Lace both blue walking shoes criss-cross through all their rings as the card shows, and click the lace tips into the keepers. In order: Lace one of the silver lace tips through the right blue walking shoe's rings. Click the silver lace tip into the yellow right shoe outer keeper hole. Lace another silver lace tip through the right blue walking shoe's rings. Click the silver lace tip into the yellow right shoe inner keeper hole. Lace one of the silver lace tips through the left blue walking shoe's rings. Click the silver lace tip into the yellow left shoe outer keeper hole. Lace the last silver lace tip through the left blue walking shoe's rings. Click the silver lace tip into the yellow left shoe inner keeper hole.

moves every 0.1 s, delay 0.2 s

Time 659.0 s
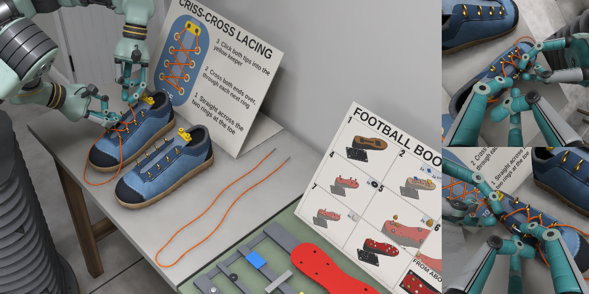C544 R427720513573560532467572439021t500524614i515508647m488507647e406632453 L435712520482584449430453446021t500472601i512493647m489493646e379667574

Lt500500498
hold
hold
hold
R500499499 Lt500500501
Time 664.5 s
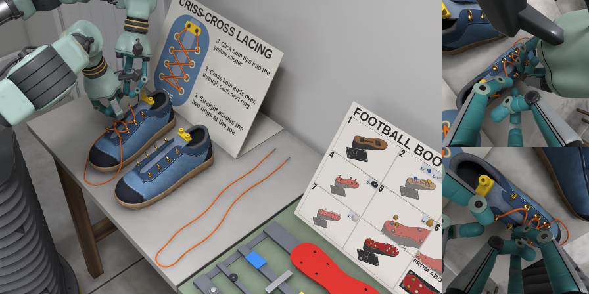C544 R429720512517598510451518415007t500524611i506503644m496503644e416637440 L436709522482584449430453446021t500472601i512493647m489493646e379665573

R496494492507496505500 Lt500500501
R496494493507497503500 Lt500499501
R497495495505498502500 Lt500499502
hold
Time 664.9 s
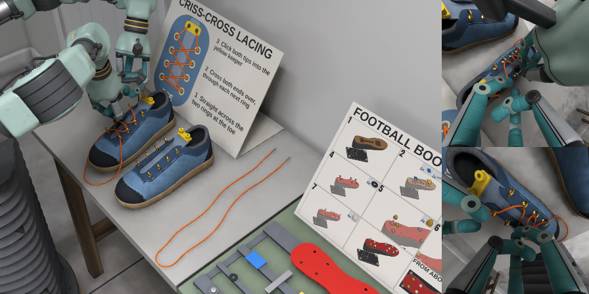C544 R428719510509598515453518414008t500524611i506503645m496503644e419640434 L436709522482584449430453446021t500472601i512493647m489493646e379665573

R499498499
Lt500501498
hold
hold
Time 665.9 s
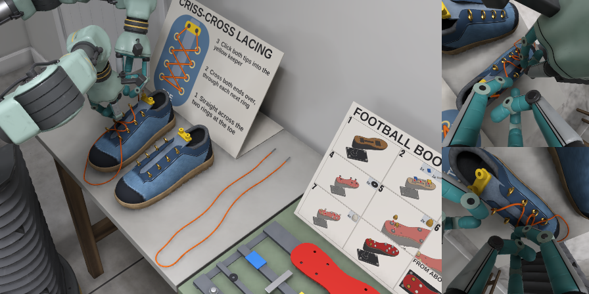C544 R428718510507598520454521414008t500524611i506503645m496503644e420641430 L436709521482584449430453446021t500472601i512493647m489493646e379665573

R501493495518501497500 L490492490506491494500
R501493495519501497500 L492494492504492495500t500501498
R501493496516500497500 L495495495502495497500
R500495497512500498500
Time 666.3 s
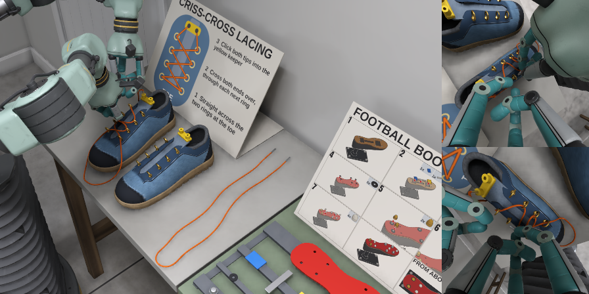C544 R428716509510595531454532417008t500524611i506503645m496503644e422642421 L434708519491588453432460438021t500472602i512493647m489493646e375663578

hold
Lt500500501
L498499499
Lt500499501
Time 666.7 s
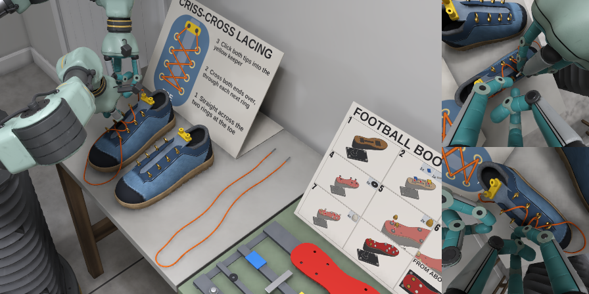C544 R429714509513587547455548424008t500524611i506503645m496503644e423644413 L432707518496589455435464433021t500472600i512493647m489493646e373663579

Lt500499501
Lt500500501
Lt500500501
Lt500500499
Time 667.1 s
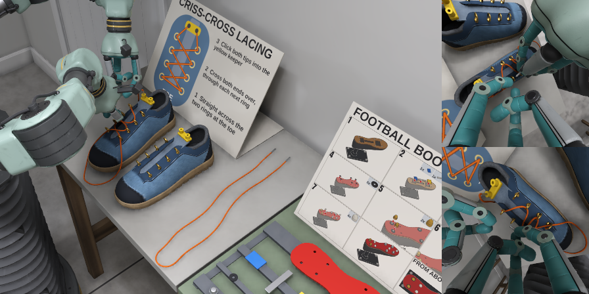C544 R429714509513587548455548425008t500524611i506503645m496503644e423645413 L432707518496589455435463434021t500471602i512493647m489493646e373663579

Lt500500498
hold
L499499500
Lt500500501
L499499500501500500500
Lt500500502
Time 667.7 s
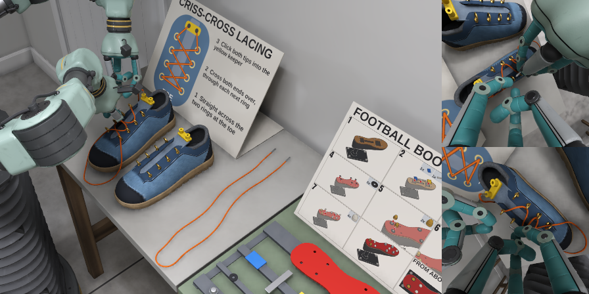C544 R429714509513587548455548425008t500524611i506503645m496503644e423645413 L432707518496589455435463434021t500472600i512493647m489493646e373663579

hold
L499499499
hold
L498501498499499501500t500500498
L497504495496497504500
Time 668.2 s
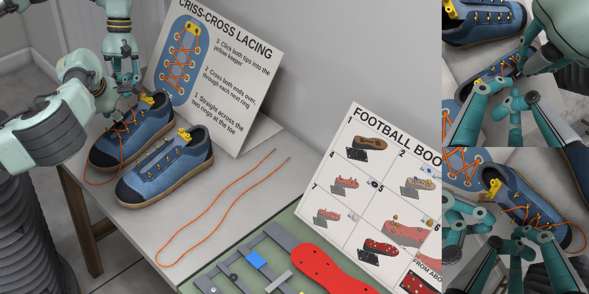C544 R429714509513587548455548425008t500524611i506503645m496503644e423644413 L432707518496589455435464433021t500472602i512493647m489493646e373663579

L496508492494496507500
L495512489492494510500
L495514488492494510500
L496513489t500500501
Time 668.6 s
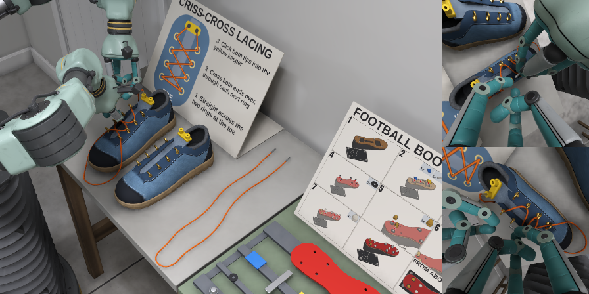C544 R429714509513587548455548425008t500524611i506503645m496503644e423644413 L432708517494588452438459433021t500472600i512493647m489493646e374665579

L498510492497498504500t500500502
L499507494
L499505496
hold
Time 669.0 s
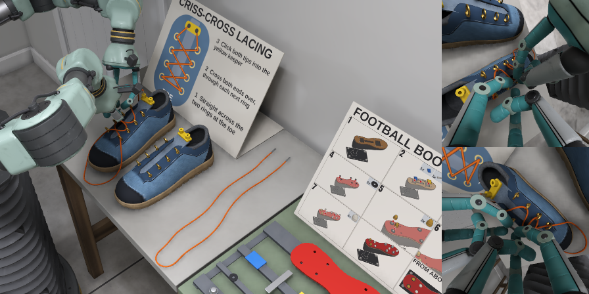C544 R429714509513587548455548425008t500524611i506503645m496503644e423645413 L431712514489584446445450433021t500472601i512493647m489493646e375670579

Lt500500498
hold
hold
hold
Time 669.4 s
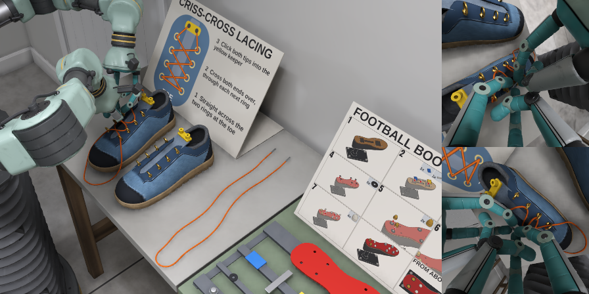C544 R429714509513587548455548425008t500524611i506503645m496503644e423644413 L431714513488583446446449433021t500472602i512493647m489493646e376671579

hold
L499499500t500500501
Lt500500502
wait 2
Li490505496m509505496
Lt500500498
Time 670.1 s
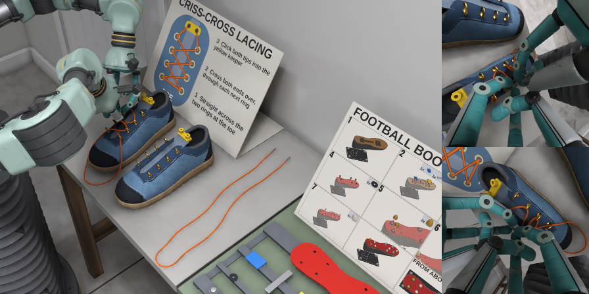C544 R429714509513587548455548425008t500524611i506503645m496503644e423644413 L431714513488583446446449433021t500472602i512493647m489493646e376671579

hold
Li489506495m510505496
Li486506493m513505495
Li485505492m514504494
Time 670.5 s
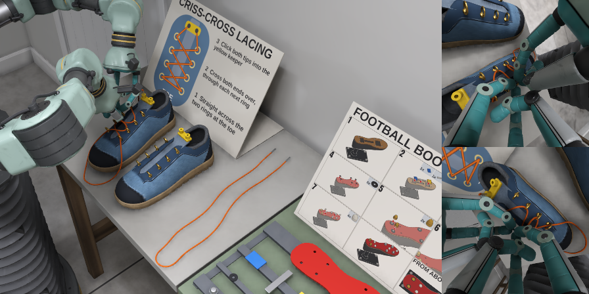C544 R429714509513587548455548425008t500524611i506503645m496503644e423644413 L431714513488583446446449433014t500472601i507497645m492497645e376671579

Rm502495497 Lt500500501i483505489m516504491
Rm503493495 Lt500500502i482503489m517503489
Rm503491494 Li482502489m517502490
R499498500t500500501m507491493
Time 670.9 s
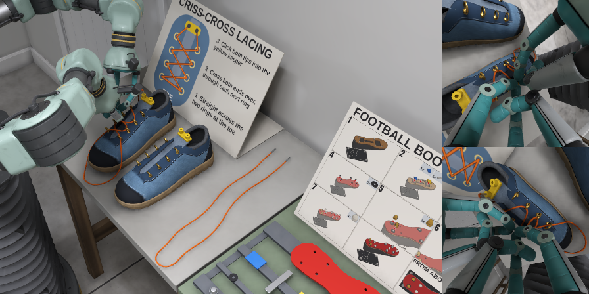C544 R429714509513587548455548425008t500524611i506503645m496503645e423644412 L431714513488583446446449433010t500472601i505499645m495499645e376671579

Rm511492491
Rt500500502m515494490
hold
hold
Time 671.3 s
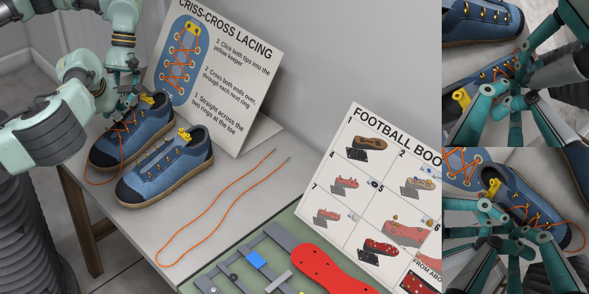C544 R429714508513587548455548425008t500524611i504501644m493500644e423644412 L431714513489583446446449433010t500472602i505499645m496498645e376671579

Rt500500498i511507503m491505501
Rm492504500
Ri511507503
Ri506504502m495504502
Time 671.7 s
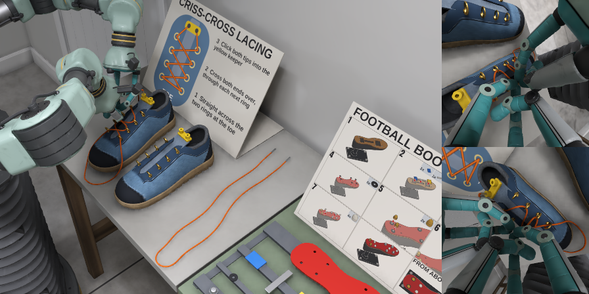C544 R429714509513587548455548425011t500524612i508503644m492501643e423644412 L431714513488583446446449433010t500472602i505499645m496498645e376671579

Ri500500501m500503503
Rt500500501i497499500
Rm502501501
Rt500500502
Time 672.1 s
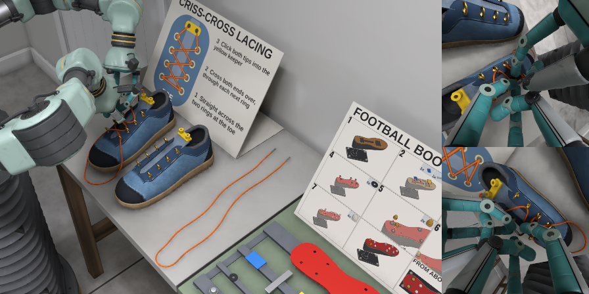C544 R429714509513587548455548425022t500524611i516508647m486505645e423644413 L430714513488583446446449433010t500472602i505499645m496498645e376671579

Rt500500502i498500500m501500500
Rt500500503
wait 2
R499496498
R498493496 L499498500500500499500
R497489494501502498500 L499498500501500498500
R496488492502504497500 L499497500502501496500
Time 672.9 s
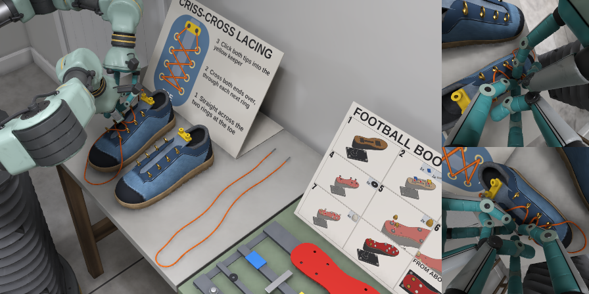C544 R429714509513587548455548425019t500524615i512507647m488506646e423644412 L431714513488583446446449433010t500472602i505499645m496498645e376671579

R496489492504507495500e494488493 L500497501505504493500
R496491493506510493500 L501497501508506490500
R496494495507511493500 L501497501508506490500
R496495497506509494500 L500497501506504492500
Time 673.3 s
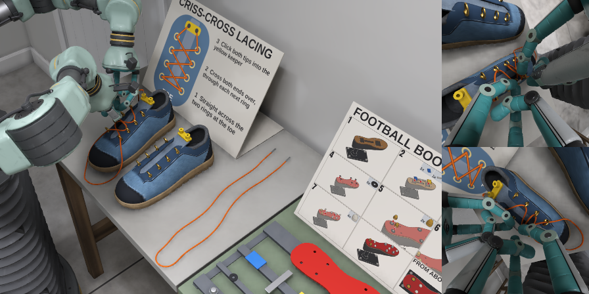C544 R428711507518585549454551427019t500524615i512507647m488506646e422641410 L431714513491585448443452433010t500472602i505499645m496498645e375670579

R497497498504506496500
L499499501502501498500
L499499500
hold
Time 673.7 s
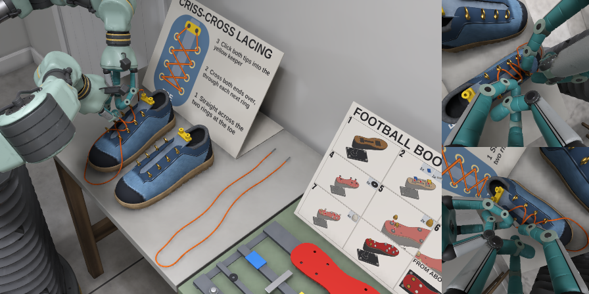C544 R428709505529580552451559436018t500524615i512507647m488506646e420639409 L431714514497589454435463433010t500472602i505499645m496498645e375667579

hold
hold
hold
hold
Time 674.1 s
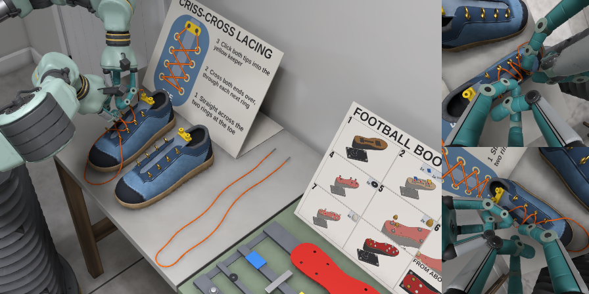C544 R428709505530580552450560437019t500524615i512507647m488506646e420638409 L431714514497589455435464433010t500472602i505499645m496498645e375667579

hold
R499501502500502498500
R499503504500504496500
R499507508500506493500
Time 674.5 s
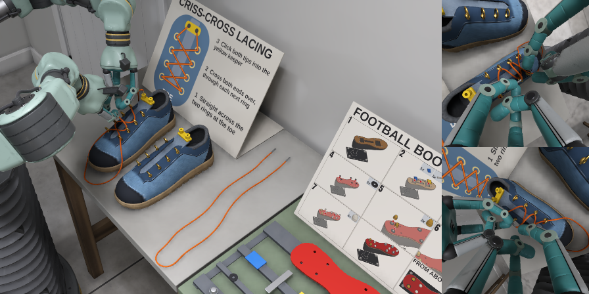C544 R428709506530580552450560437018t500524615i512507647m488506646e420638409 L431714514497589455435464433010t500472602i505499645m496498645e375667579

R500509510501508491500
R500509510501507492500
R500508507
R501506504500502497500
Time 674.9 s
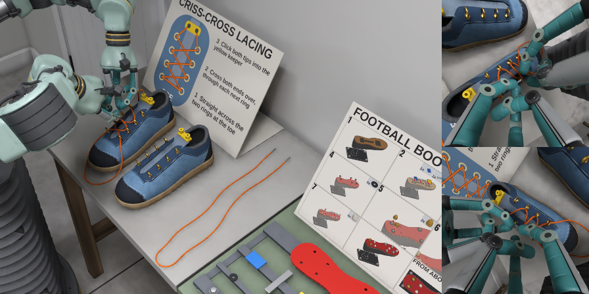C544 R428712508540577550451564440018t500524615i512507647m488506646e420638415 L431714514497589455435464433010t500472602i505499645m496498645e375667579

R501504501
Re500501504
hold
hold
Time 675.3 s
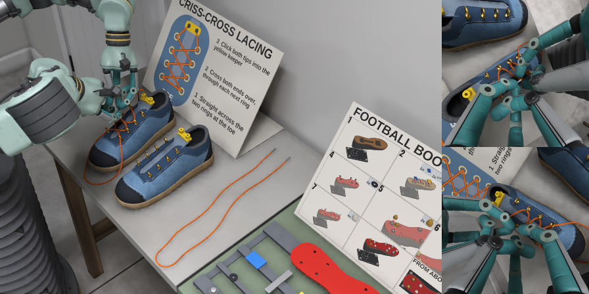C544 R429714510544576549452565442018t500524615i512507647m488506646e420639420 L431714514497589455435464433010t500472602i505499645m496498645e375667579

hold
hold
Ri491494496m510495497
hold
Rm508496497
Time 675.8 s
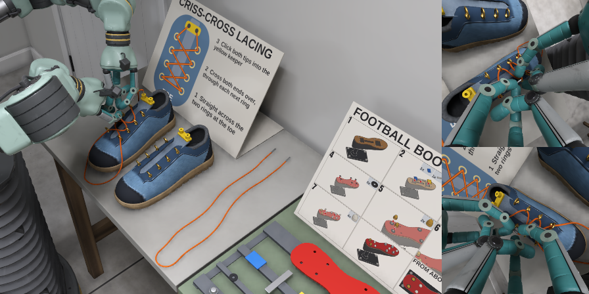C544 R429714510544576549452565442018t500524615i512507647m488506646e420638420 L431714514497589455435464433010t500472602i505499645m496498645e375667579

Ri494497497m507497497
Ri491496496m509497495
Ri488496494m512496493
Rt500500497i485495491m514496490
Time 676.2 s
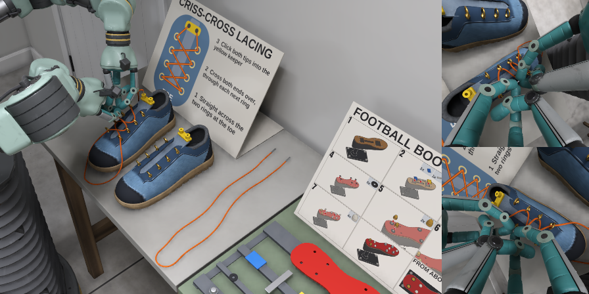C544 R429714510544576549452565442008t500524615i506502644m494502645e420638420 L431714514497589455435464433010t500472602i505499645m496498645e375667579

Rt500500496i483495489m516496489
R499499500m518497489
hold
hold
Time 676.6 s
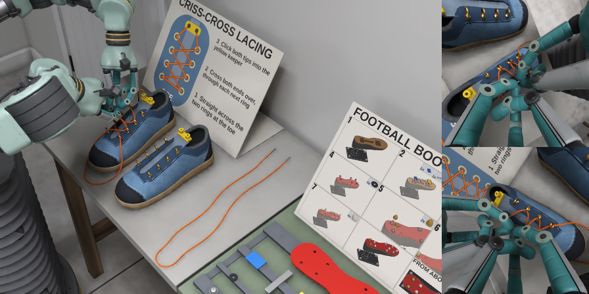C544 R429714510544576549452565442008t500524613i505501645m494501644e420638420 L431714514497589455435464433010t500472602i505499645m496498645e375667579

hold
Li509495502m491495502
Li508495500m492495500
Lm492496500
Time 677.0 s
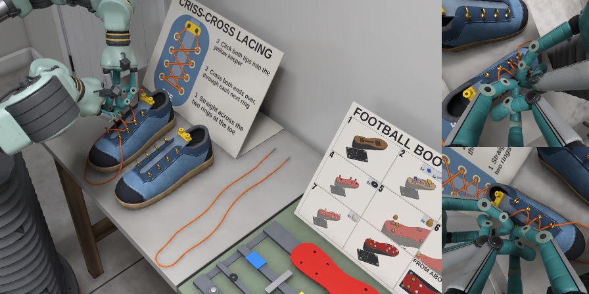C544 R429714510544576549452565442008t500524611i505501645m494501644e420638420 L431714514497589455435464433010t500472602i505499645m496498645e375667579

Lt500500498i508496501m493497501
Lt500501498i502499502m498499502
Li499500501
Lm502500501
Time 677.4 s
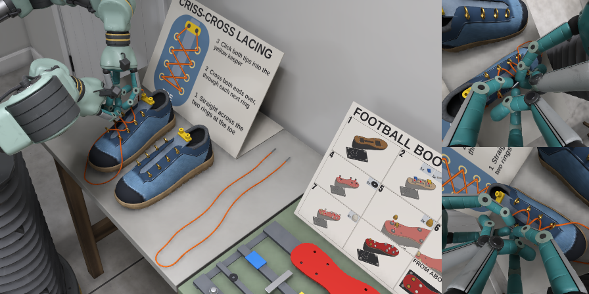C544 R429714510544576549452565442007t500524611i505500644m495501644e420638421 L431714514497589455435464433021t500472602i512494645m489494645e375667579

Li498500500
Lt500499501
hold
Lt500499502
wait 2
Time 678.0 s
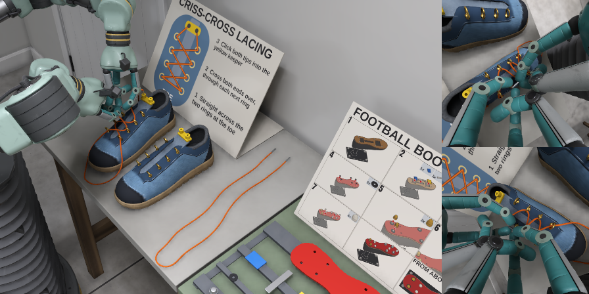C544 R429714510544576549452565442007t500524611i505500644m495501644e420638421 L431714514497589455435464433021t500472601i512493646m488493647e375667579

R499499498498499502500 L501496501
R500500496495497505500 L502493504499501499500t500501498
R500500495492494509500 L504492511498503497500
R500500494489492511500 L505494516497506496500
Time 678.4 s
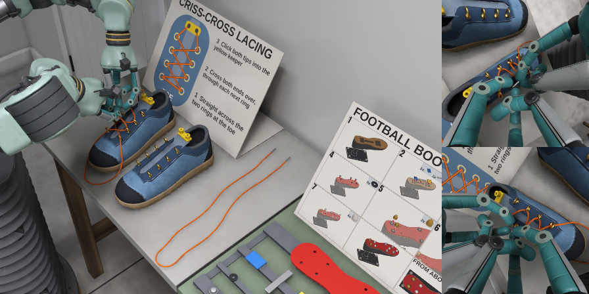C544 R429714510543577548451564441007t500524611i505500644m495501644e420638420 L432713514497589455435464433022t500471603i512493646m488493647e375667579

R499501496489491512500 L504496516497506495500
R497503499491492510500 L502499511498505496500
R496505502494495507500e501503507 L500499506t500499501
R496505503 Lt500499502
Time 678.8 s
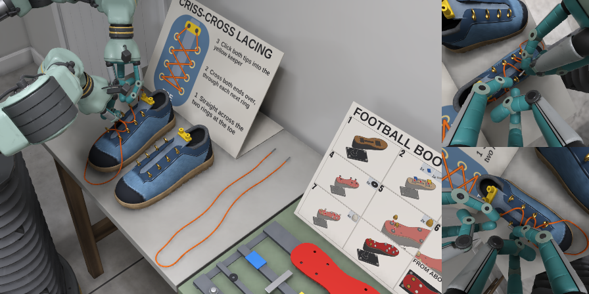C544 R429715508531585542450552431007t500524611i505500644m495501644e420637419 L433712519498588453430465438021t500472601i512493646m488493647e373667581

R497503502
hold
hold
Lt500501498
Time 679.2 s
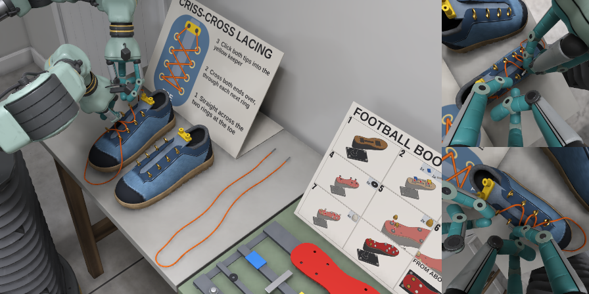C544 R428717509524589539450546426007t500524611i505500644m495501644e420638421 L434712520499588452428466439022t500471603i512493646m488493647e372667581

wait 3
R500499500496501501500 L500500498503500503500
R501500501492503502500 L501500498506499507500t500499501
R501501502488504503500 L503501497510498511500
R501502503487505504500 L503501497512497513500t500499501
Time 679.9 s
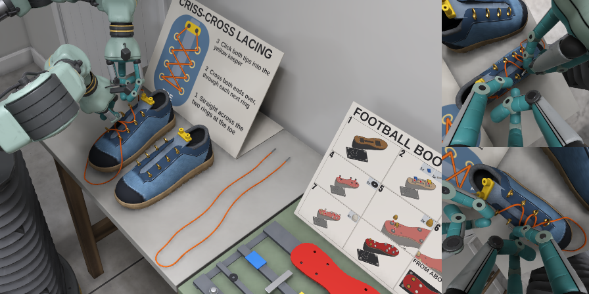C544 R428717509523589538450545426007t500524611i505500644m495501644e420638421 L434712520498588453428466439021t500472601i512493646m488493647e373667581

R501502502490504503500 L502501497510498511500t500500501
R501502502 L501500498507499508500
Lt500501499
Lt500501498
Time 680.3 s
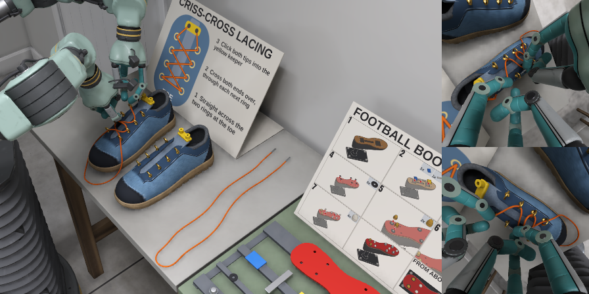C544 R428718510521594525444533424007t500524611i505500644m495501644e418636429 L435713520487592463435464434022t500471602i512493646m488493647e379662573

hold
L499499499
hold
Lt500499501
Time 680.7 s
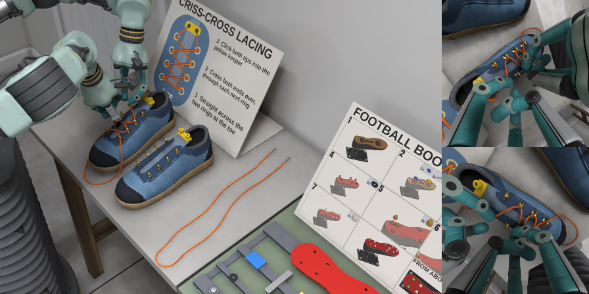C544 R429719510521595523444531423007t500524611i505500644m495501644e418637431 L435713520484592465436464432021t500472600i512493646m488493647e380661570

R500499499 Lt500499502
R500499500
R501500502501500500500
R501500503503500499500
R501501503507501497500 Lt500500498
R501501501511502494500
R500502499515504491500
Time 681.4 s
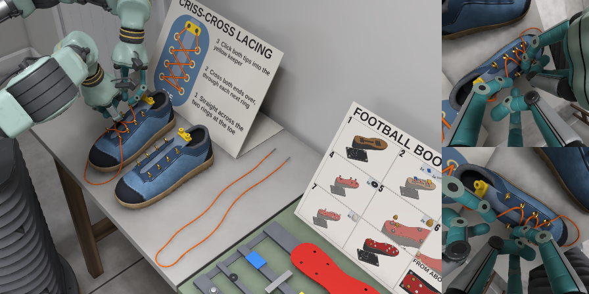C544 R429719511521595524444532424007t500524611i505500644m495501644e418637431 L435713520484592465436464432022t500472602i512493646m488493647e380661570

R499502499518504490500
R497502499519504489500 Lt500500501
R497502499519504489500
R497501499518504490500 Lt500500502
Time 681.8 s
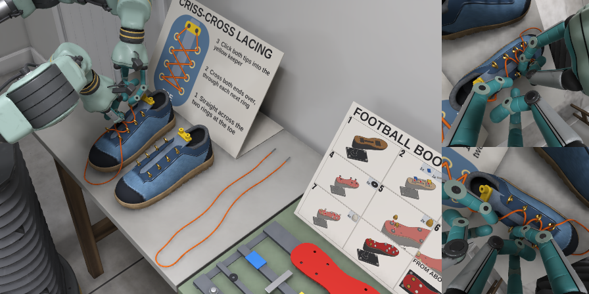C544 R430720512530588536445548432007t500524611i505500644m495501644e419638427 L435713520484592465436464432022t500471600i512493646m488493647e380661570

R497500499517504491500
R498500500513503493500e508515495
R498499500t500500502i496502498m504501498
Rt500500499i493503496m506502497 Lt500500498
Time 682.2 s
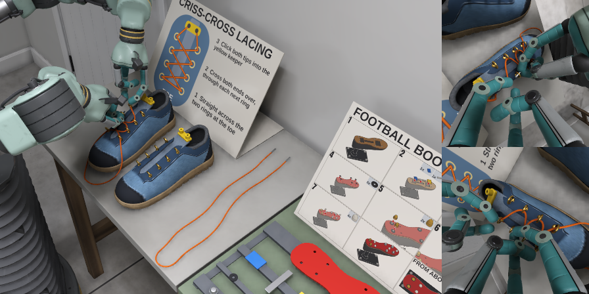C544 R430721512542575551449566446007t500524611i505500644m495501644e422642423 L435713520484592465436464432022t500471602i512493646m488493647e380661570

Ri491503495m508502496 Lt500501498
Ri488502493m511501494
Ri485500491m513499493
Rt500500501i483498490m515496491
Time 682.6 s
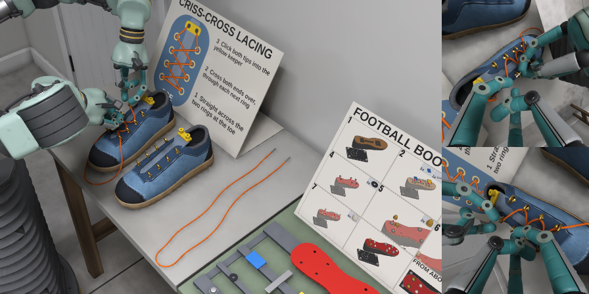C544 R429721512546570555450572451008t500524610i506503644m495503644e423644422 L435713520484592465436464432021t500472601i512493646m488493647e380661570

Lt500499501
hold
Lt500499501
Lt500500501
hold
Lt500501499
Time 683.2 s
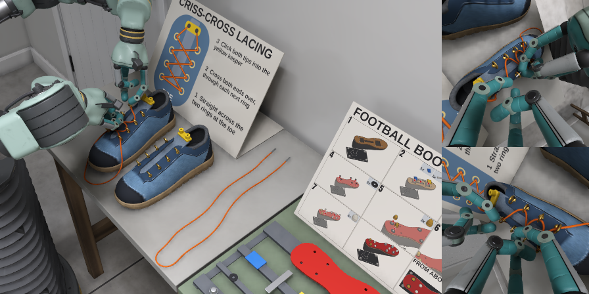C544 R430721512546570555451572451009t500524611i506503644m495504644e423644422 L435713520484592465436464432022t500471602i512493646m488493647e380661570

Lt500501498
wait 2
R500499500 L498501497
R500498501 L496503495t500499501
L494507493501499500500t500499502
R500498501 L493509491
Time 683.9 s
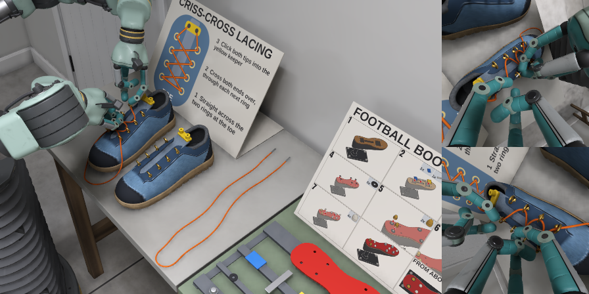C544 R430720512546570555451572451009t500524611i506503644m495504644e423644422 L435713520484592465436464432021t500473600i512493646m488493647e380661570

L494510492
L495509493500500500500
L497508495t500500498
L498506497
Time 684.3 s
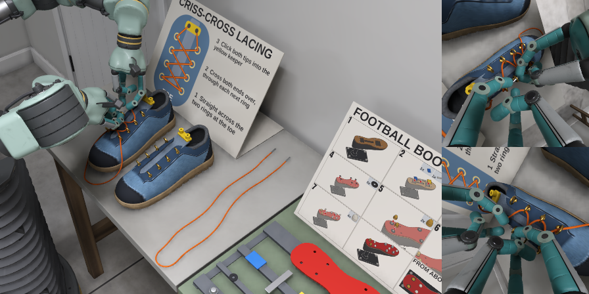C544 R430720513546570555451572451008t500524611i506503644m495504644e423644423 L433716517484593466437464432021t500472602i512493646m488493647e380663571

hold
L499501499
Lt500500501i500499501
Li500497502
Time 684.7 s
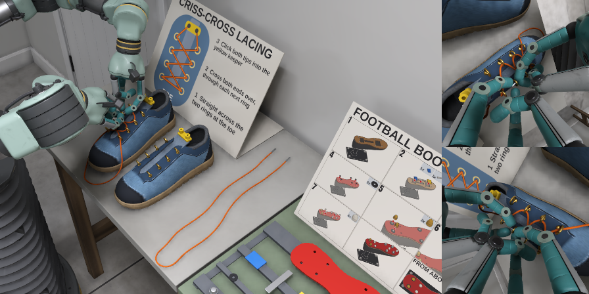C544 R430720513546570555451572451009t500524611i506503644m495504644e423644423 L432719516484593466436464432021t500472600i512494646m488493647e380665571

L499500499t500500502i500496502
Li501495502
Li502493502
L499501499t500501498i503493502
L499502500i504492502
L499502500i505492502
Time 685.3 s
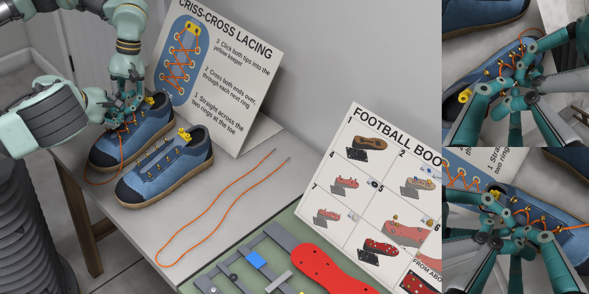C544 R430720513546570555451572451008t500524611i506503644m495504644e423644423 L432719516484593466436464432020t500472602i510494647m488493647e380665571

Li506491502
Li507491502
Lt500500501i508491503
Lt500499501i508491504
Lt500499502i506494504m505503500
Li490504498m510506496
Lt500500501i490504499m509505496
Lt500501498
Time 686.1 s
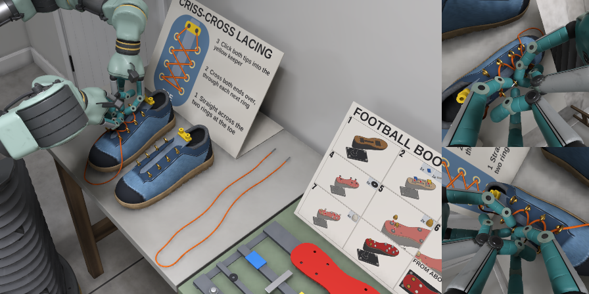C544 R430720512546570555451572451009t500524611i506503644m495504644e423644422 L432719516484593466436464432021t500472601i512493646m489494647e380665572

Rt500500499i495497498m503497498 Li493502498m510504493
Ri493495497m506495497 Li493502498m514505491
Ri490494495m508493495 Lm517505489
Ri488493493m511492493 Li492502497m517504489
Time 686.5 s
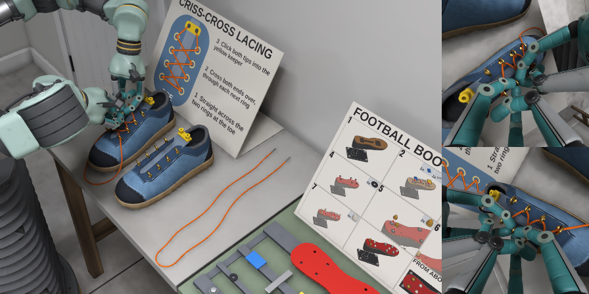C544 R430720513546570555450571451008t500524611i505503644m495504644e423644423 L433719517484593466436464432014t500472601i508497647m492497645e380665572

Rt500500501i486493490m514491490 Lt500500501i491503497m517503489
Ri485494490m515492489
Rt500500502i485495490m516493489 Lt500499502m517502491
Rt500500502i484497490m517494489 Lm516501491
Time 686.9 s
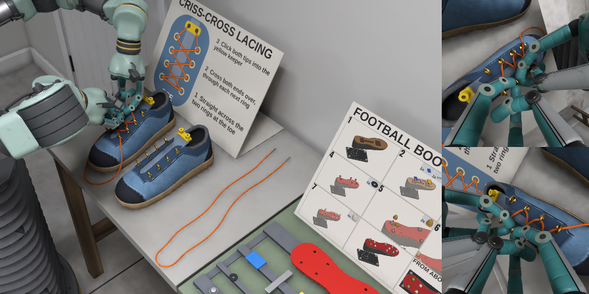C544 R430721512545570555450571450007t500524610i505501645m495501645e423644423 L432719517484593466436464432012t500472600i509497648m496498643e380665572

Ri483498490m517496489 Li490501496m515502492
Ri483499490m518497489 Lt500501498m515504491
Rt500500498i482499489m519498488 Lm515505491
Ri482500489m519499489 Li499499500m499496499
